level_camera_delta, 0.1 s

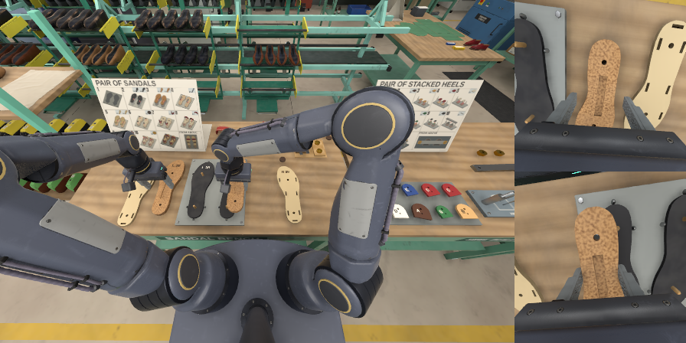R -75 559 307, 0 100 0, -100 0 4, 55. L -367 566 316, 1 100 0, -100 1 -2, 76. Base. Head 0 56. Camera 627, 0 83 56, 100 0 0

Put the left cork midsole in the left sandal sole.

R492503502500500501490 L497501500500500500500 B500500500
